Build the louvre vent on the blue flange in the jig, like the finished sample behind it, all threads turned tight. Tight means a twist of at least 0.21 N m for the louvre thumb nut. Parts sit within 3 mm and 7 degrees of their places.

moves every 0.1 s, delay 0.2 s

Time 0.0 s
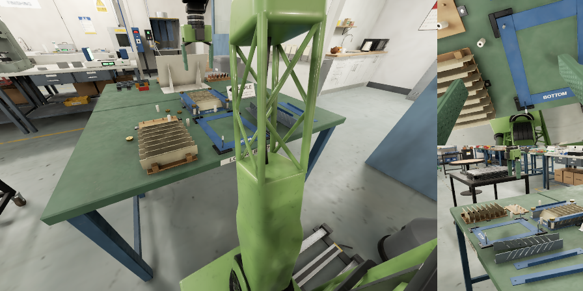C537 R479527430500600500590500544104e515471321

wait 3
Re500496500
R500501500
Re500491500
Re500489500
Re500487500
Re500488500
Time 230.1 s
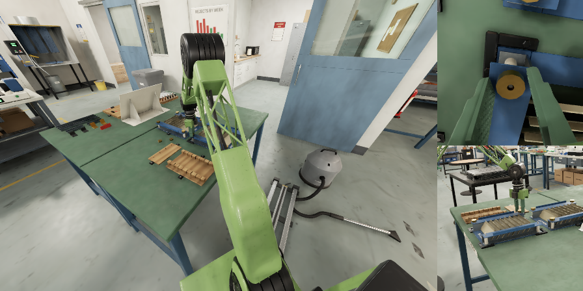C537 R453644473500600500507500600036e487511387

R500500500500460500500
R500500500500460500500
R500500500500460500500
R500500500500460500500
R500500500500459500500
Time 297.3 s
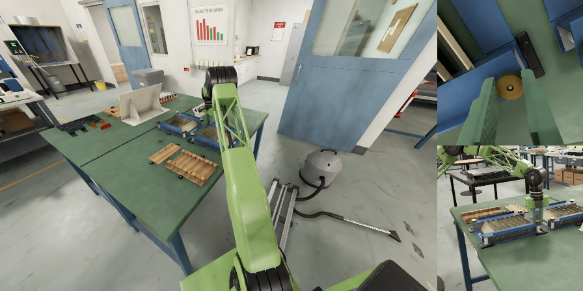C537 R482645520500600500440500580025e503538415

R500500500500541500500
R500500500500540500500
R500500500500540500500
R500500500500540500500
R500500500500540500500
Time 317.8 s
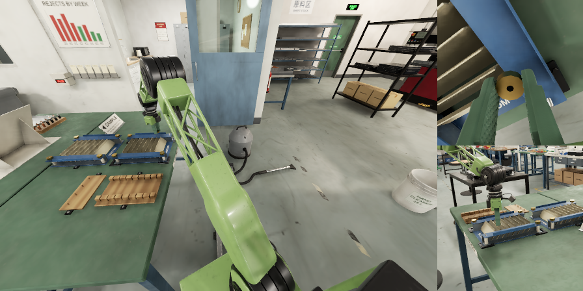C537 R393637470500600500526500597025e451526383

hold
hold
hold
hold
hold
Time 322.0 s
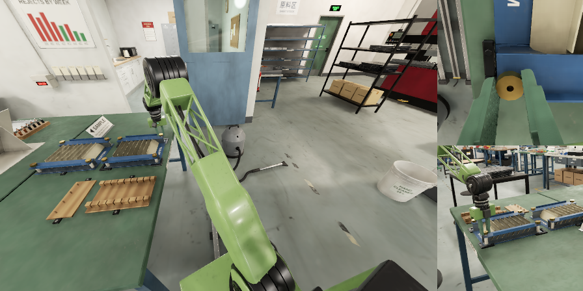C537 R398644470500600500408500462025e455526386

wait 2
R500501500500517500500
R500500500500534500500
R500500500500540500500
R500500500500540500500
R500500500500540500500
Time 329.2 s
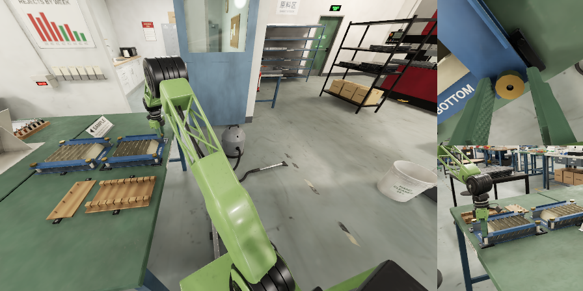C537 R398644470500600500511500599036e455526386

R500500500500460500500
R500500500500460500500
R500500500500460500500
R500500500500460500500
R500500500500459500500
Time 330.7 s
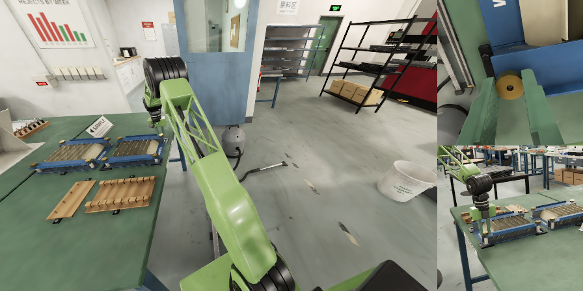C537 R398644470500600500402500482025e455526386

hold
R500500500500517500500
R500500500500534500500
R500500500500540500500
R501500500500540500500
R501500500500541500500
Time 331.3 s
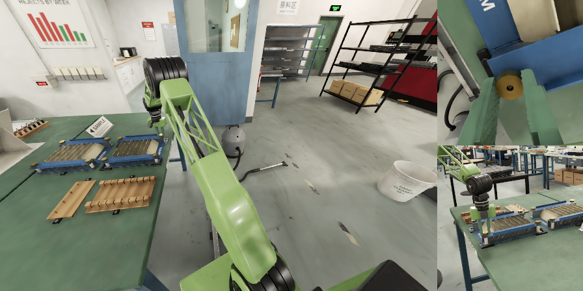C537 R398644470500600500401500514025e455526386

R500500500500541500500
R500500500500540500500
R500500500500540500500
R501500500500540500500
R501500500500540500500
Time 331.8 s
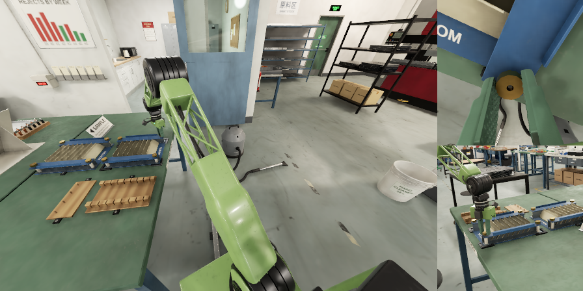C537 R398644470500600500432500573025e455526386

R501500500500541500500
R500500500500541500500
R500500500500540500500
R500500500500540500500
R501500500500540500500
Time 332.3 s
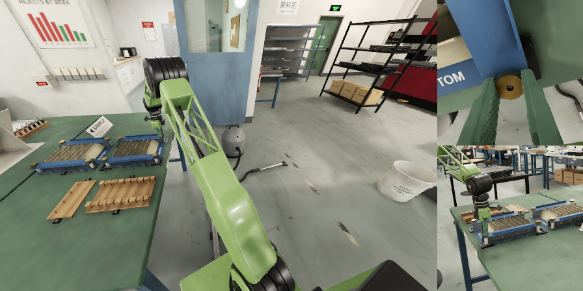C537 R398645470500600500509500600025e455526386

R501500500500540500500
R501500500500541500500
R500500500500541500500
R500500500500540500500
R500500500500540500500
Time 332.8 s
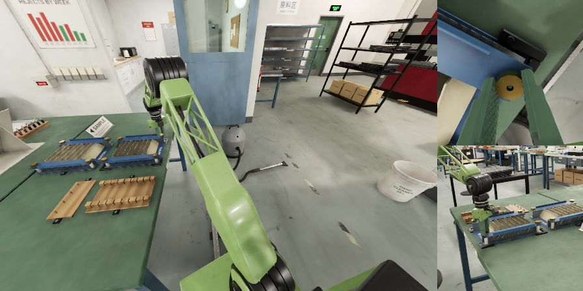C537 R398645470500600500575500566025e455526386

R501500500500540500500
R501500500500540500500
R501500500500541500500
R500500500500541500500
R500500500500540500500
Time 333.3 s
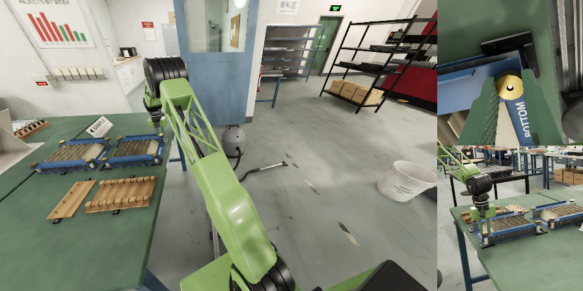C537 R398645470500600500600500505025e455526386

R500500500500540500500
R501500500500540500500
R501500500500540500500
R500500500500541500500
R500500500500541500500
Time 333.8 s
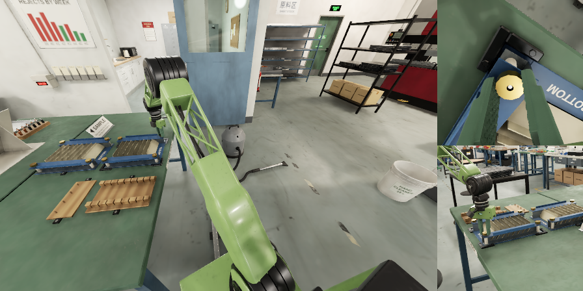C537 R398645470500600500571500430025e455526386

R500500500500540500500
R501500500500540500500
R500500500500540500500
R500500500500540500500
R500500500500541500500
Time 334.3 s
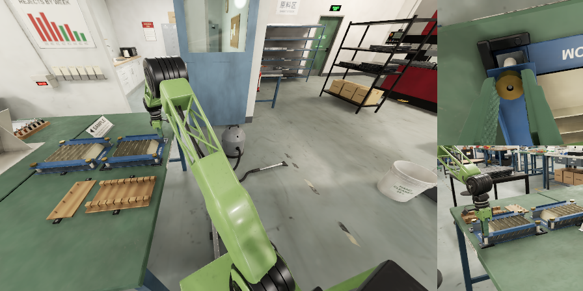C537 R398645470500600500503500400025e455526386

R501500500500541500500
R501500500500540500511
R500500500500530500500
R500500500500514500500
R500500500
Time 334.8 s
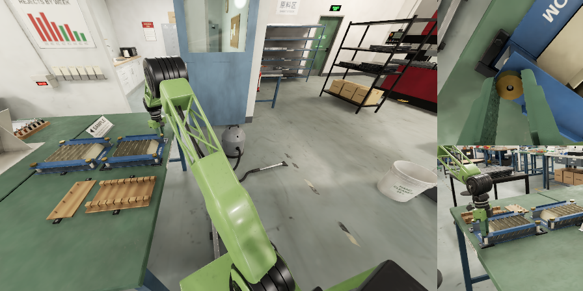C537 R398645470500600500440500420025e455526386

hold
R500500500500489500500
R500500500500473500500
R500499500500463500500
R500499500500460500500
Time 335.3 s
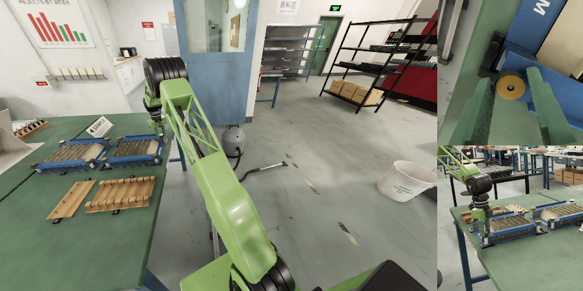C537 R398645470500600500439500421036e455526386

R500500500500459500500
R500501500500459500500
R500500500500460500500
R500500500500460500500
R500500500500460500500
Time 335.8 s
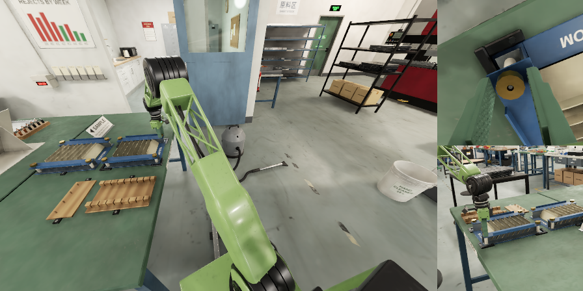C537 R398645470500600500502500400036e455526386

R500500500500460500500
R500500500500460500500
R500500500500460500500
R500500500500459500500
R500500500500459500500
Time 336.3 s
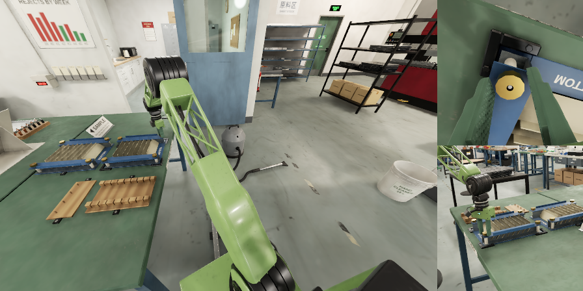C537 R398645470500600500575500434036e455526386

R500500500500460500500
R500500500500460500500
R500500500500460500500
R500500500500460500500
R500500500500460499500
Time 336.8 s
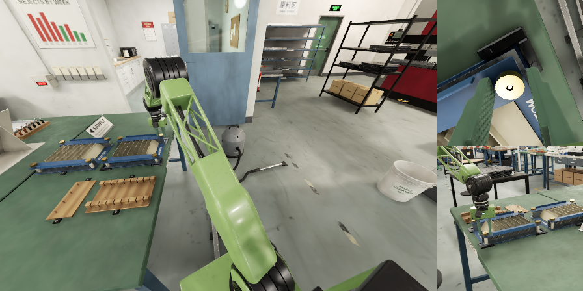C537 R398645470500600500600500504036e456526386

R500500500500460499500
R500500500500460500500
R500500500500459500500
R500500500500459500500
R500500500500460500500
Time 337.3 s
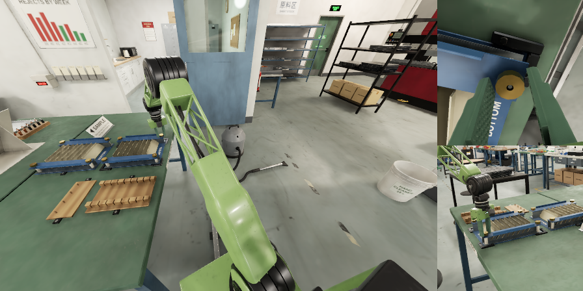C537 R398645470500600500570500571036e455526386

R500500500500460500500
R500500500500460500500
R500500500500460500500
R500500500500460500500
R500500500500460500500
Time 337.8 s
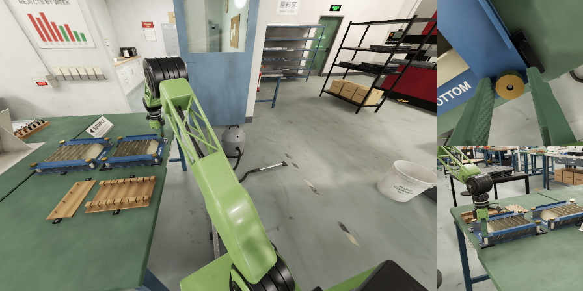C537 R398645470500600500502500600036e455526386

R500500500500460500500
R500500500500459500500
R500500500500459500500
R500500500500460500500
R500500500500460500500
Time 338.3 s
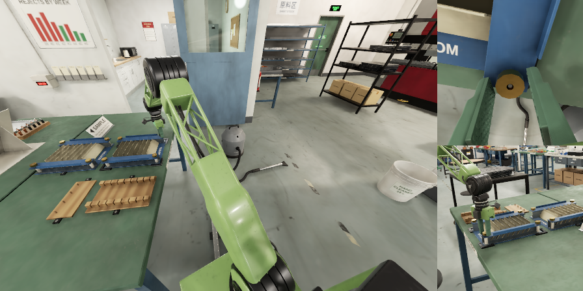C537 R398645470500600500433500574036e455526386

R500500500500460500500
R500500500500460500500
R500499500500460500500
R500500500500465500464
R500501500500480500500
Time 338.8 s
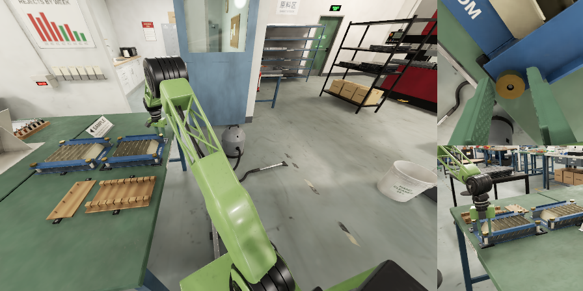C537 R398644470500600500400500508036e455526386

R500500500500493500500
hold
hold
hold
hold
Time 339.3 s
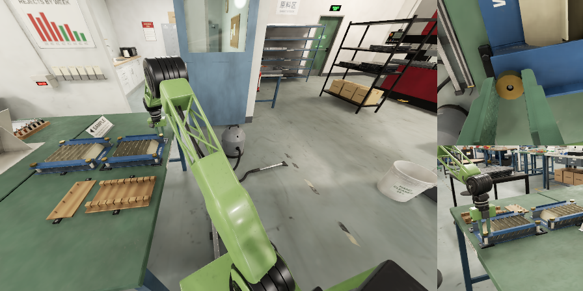C537 R398645470500600500402500482025e455527386

hold
R500500500500517500500
R500500500500534500500
R500500500500540500500
R501500500500540500500
R501500500500540500500
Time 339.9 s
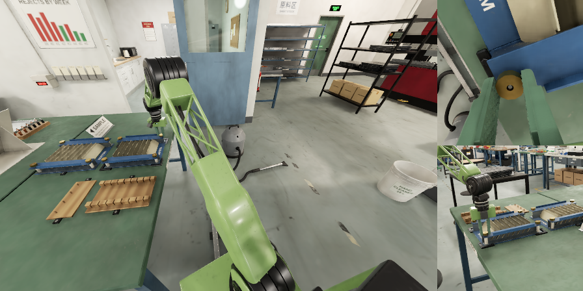C537 R398645470500600500400500507025e455527386

R501500500500541500500
R500500500500541500500
R500500500500540500500
R500500500500540500500
R501500500500540500500
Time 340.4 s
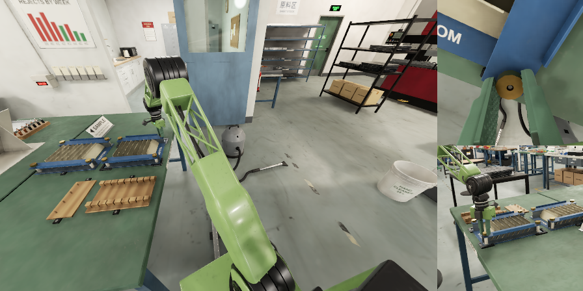C537 R398645470500600500438500578025e455526386

R501500500500540500500
R501500500500541500500
R500500500500541500500
R500500500500540500500
R500500500500540500500
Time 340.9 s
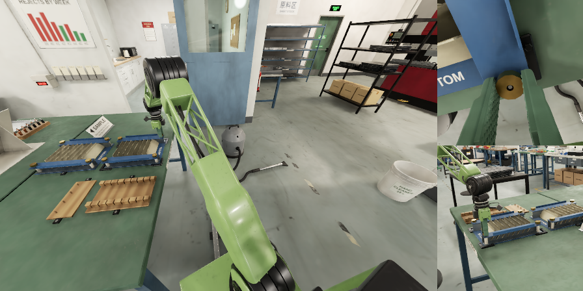C537 R398645470500600500501500600025e455526386

R501500500500540500500
R501500500500540500500
R501500500500541500500
R500500500500541500500
R500500500500540500500
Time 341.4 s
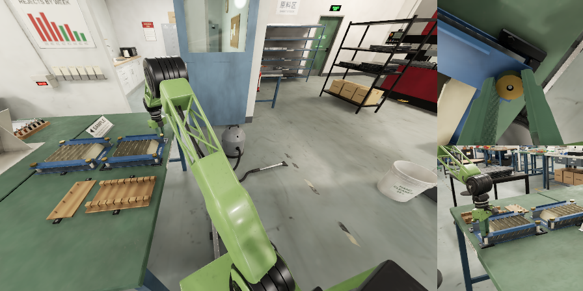C537 R398645470500600500569500572025e455526386

R500500500500540500500
R501500500500540500500
R501500500500540500500
R500500500500541500500
R500500500500541500500
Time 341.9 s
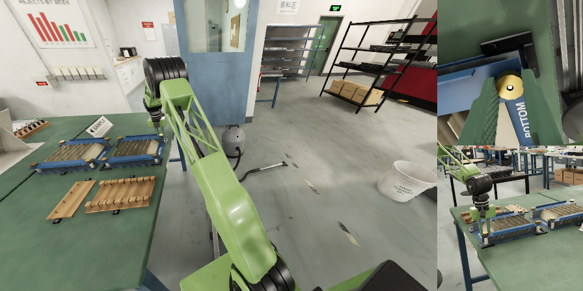C537 R398645470500600500600500498025e455526386

R500500500500540500500
R501500500500540500500
R500500500500540500500
R500500500500540500500
R500500500500541500500
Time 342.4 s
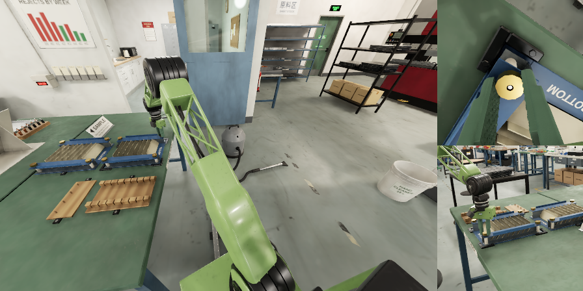C537 R398645470500600500576500435025e455526386

R501500500500541500500
R501500500500540500500
R500500500500540500500
R500500500500540500500
R500500500500540500500
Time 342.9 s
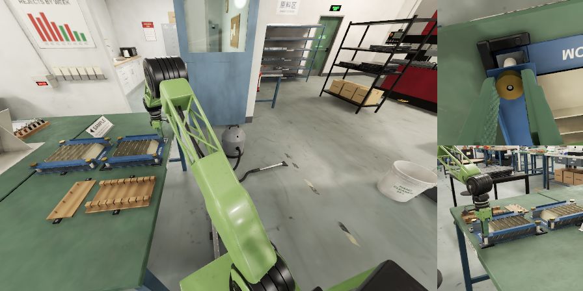C537 R398645470500600500511500401025e455527386

R501500500500541500500
R501500500500541500511
R500500500500530500500
R500500500500513500500
R500500500500503500500
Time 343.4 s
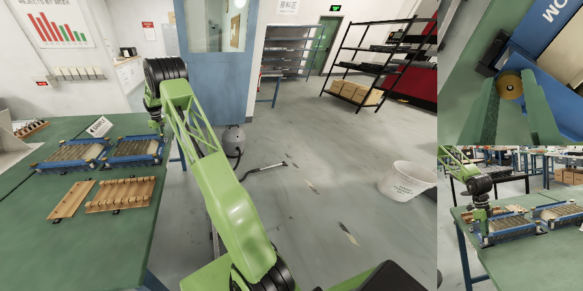C537 R398645470500600500435500424031e455527386

hold
R500499500500489500500
R500500500500473500500
R500500500500463500500
R500500500500460500500
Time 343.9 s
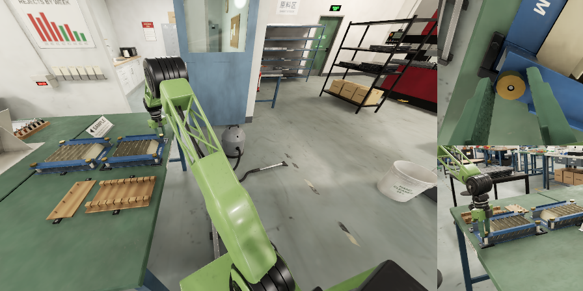C537 R398645470500600500439500421036e455527386

R500500500500459500500
R500500500500459500500
R500500500500460500500
R500500500500460500500
R500500500500460500500
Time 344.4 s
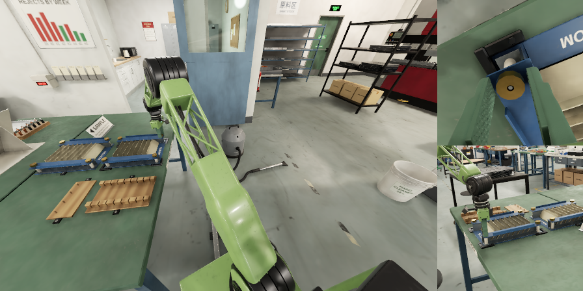C537 R398645470500600500510500400036e455527386

R500500500500460500500
R500500500500460500500
R500500500500460500500
R500500500500460500500
R500500500500459500500
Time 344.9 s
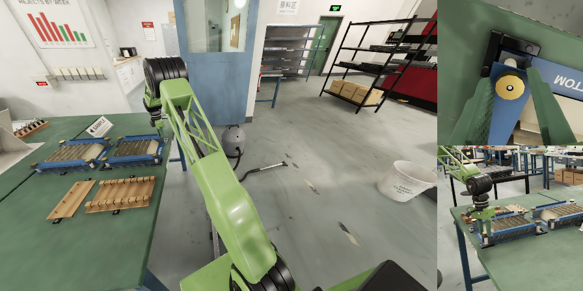C537 R398645470500600500570500428036e455526386

R500500500500459500500
R500500500499460500500
R500500500499460500500
R500500500500460500500
R500500500501460500500
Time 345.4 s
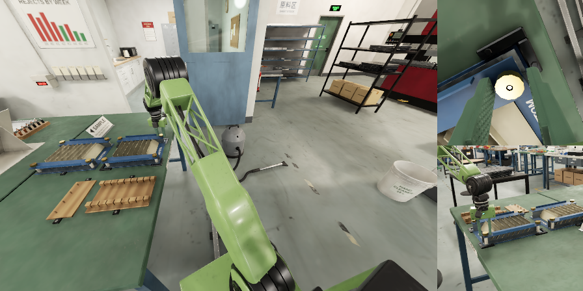C537 R398645470500600500600500496036e455527386

R500500500500460500500
R500500500500460500500
R500500500500460500500
R500499499500459500500
R500501500500459500500
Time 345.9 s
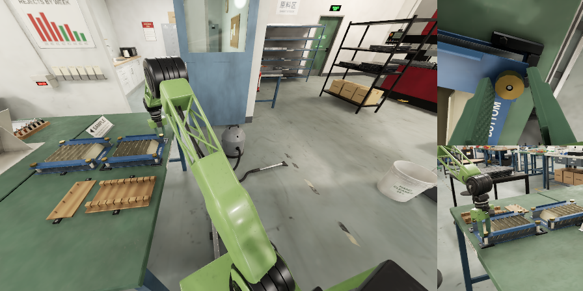C537 R398645470500600500576500565036e455527386

R500500500500460500500
R500500500500460500500
R500500500500460500500
R500500500500460500500
R500500500500460500500
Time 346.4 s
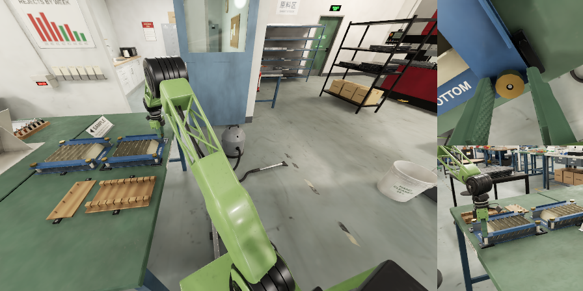C537 R398645470500600500502500600036e455526386

R500500500500460500500
R500500500500460500500
R500500500500459500500
R500500500500459500500
R500500500500460500500
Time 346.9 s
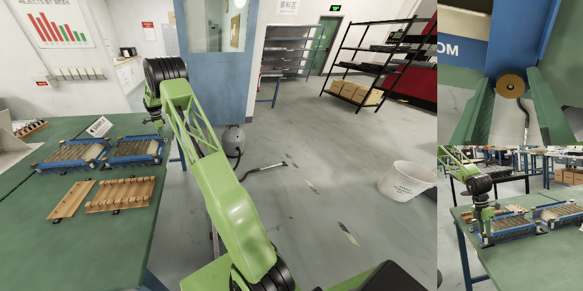C537 R398645470500600500433500574036e455527386

R500500500500460500500
R500500500500460500500
R500500500500460500500
R500500500500465500464
R500500500500480500500
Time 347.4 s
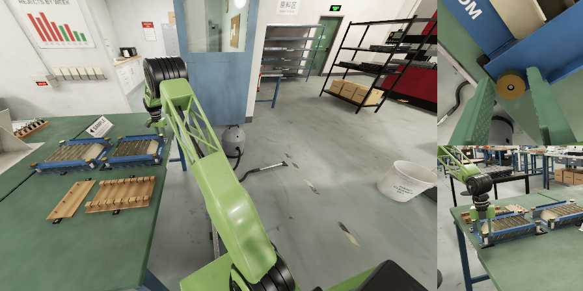C537 R398645470500600500400500508036e455527386

R500500500500493500500
hold
hold
hold
hold
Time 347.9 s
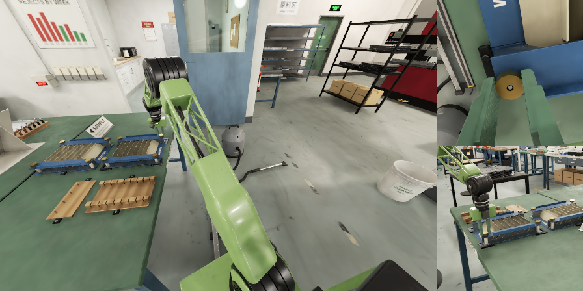C537 R398645470500600500402500482025e455527386

hold
R500500500500517500500
R500500500500534500500
R500500500500540500500
R500500500500540500500
R501500500500541500500
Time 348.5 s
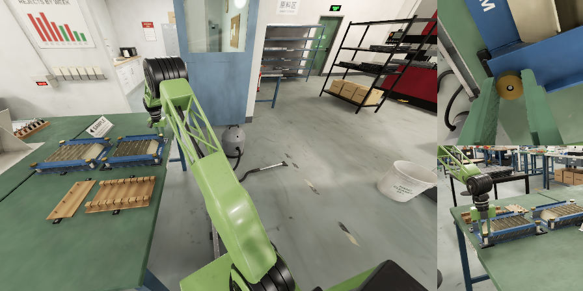C537 R398645470500600500401500514025e455527386

R501500500500541500500
R501500500500540500500
R500500500500540500500
R501500500500540500500
R501500500500540500500
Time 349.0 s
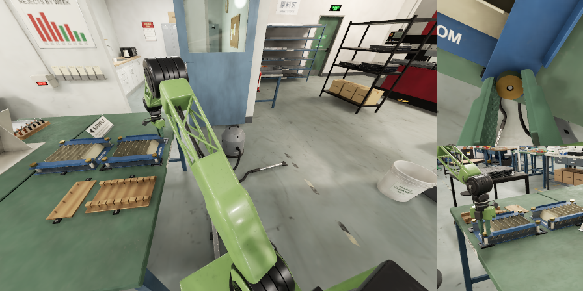C537 R398645470500600500432500573025e455527386

R501500500500541500500
R501500500500541500500
R501500500500540500500
R501500500500540500500
R501500500500540500500
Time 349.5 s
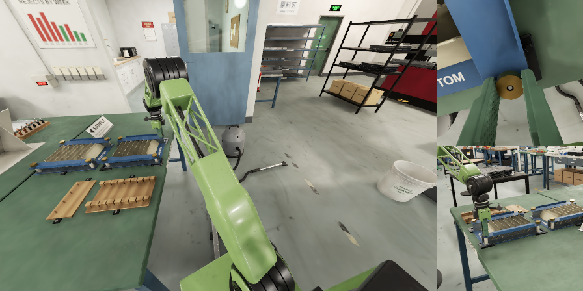C537 R398645470500600500509500600025e455527386

R501500500500540499500
R501500500500541499500
R501500500500541500500
R501500500500540500500
R501500500500540500500
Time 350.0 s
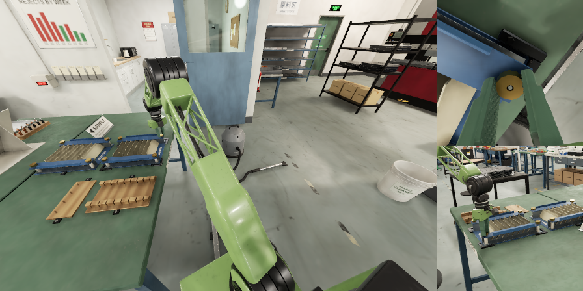C537 R398645470500600500575500566025e455527386

R501500500500540500500
R501500500500540500500
R500500500500541500500
R500500500500541500500
R500500500500540500500
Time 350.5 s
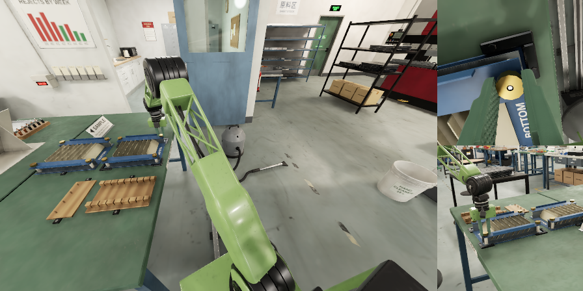C537 R398645470500600500600500498025e455527386

R501500500500540500500
R500500500500540500500
R500500500500540500500
R500500500500540500500
R500500500500541500500
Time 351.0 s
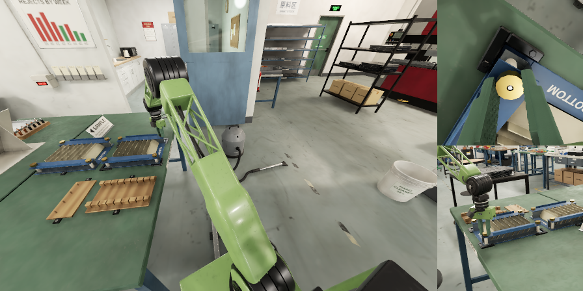C537 R398645470500600500576500435025e455527386

R500500500500541500500
R500500500500540500500
R500500500500540500500
R500500500500540500500
R500500500500540500500
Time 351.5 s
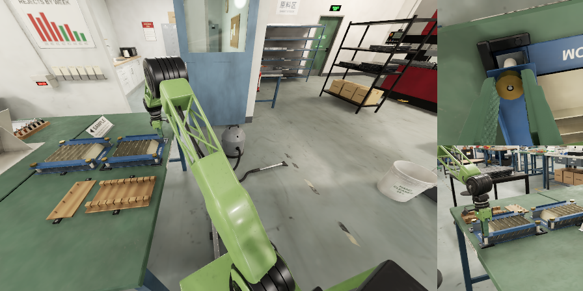C537 R398645470500600500503500400025e455527386

R500500500500541500500
R500500500500541500511
R500500500500530500500
R500500500500513500500
R500500500500503500500
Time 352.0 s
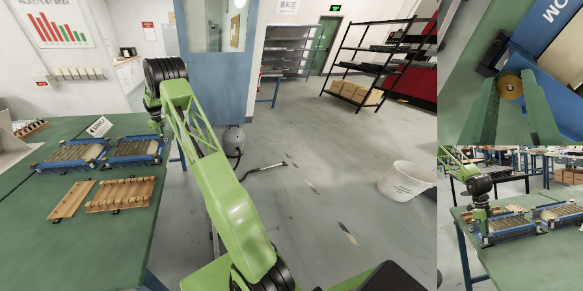C537 R398645470500600500439500420025e455527386

hold
R500500500500489500500
R500500500500473500500
R500500500500463500500
R500500500500460500500
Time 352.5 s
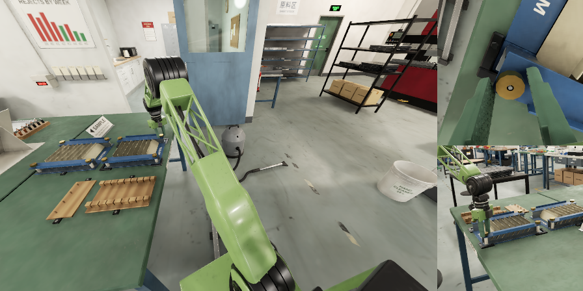C537 R398645470500600500435500424036e455527386

R500500500500459500500
R500500500500459500500
R500500500500460500500
R500500500500460500500
R500500500500460500500
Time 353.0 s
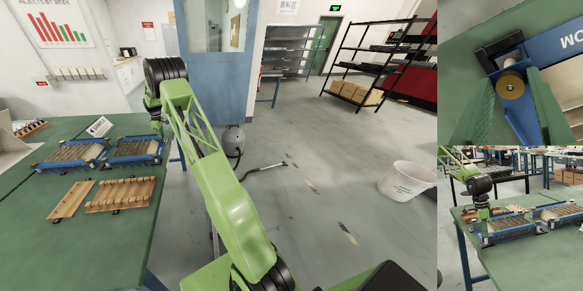C537 R398645470500600500510500400036e455527386

R500500500500460500500
R500500500500460500500
R500500500500460500500
R500500500500460500500
R500500500500459500500
